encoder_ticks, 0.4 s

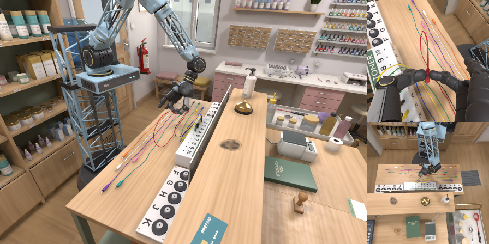R joints 0 38 22 111 -47 64 -111, 622 30 169, -11 -53 -84, -96 27 -5, 4, tips 0 -15 158, 30 95 176, 0 12 160, -30 106 172. Torso joints 591. Camera 1168 -727 682, -46 72 -52, 83 56 4
2053,2477,2296,3306,1514,2771,781,4,0,-15,158,30,95,176,0,12,160,-30,106,172,591

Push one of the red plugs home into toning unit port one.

1869,2519,2278,3340,1339,2873,811,0,0,-8,154,30,95,176,0,0,153,-30,108,170,591
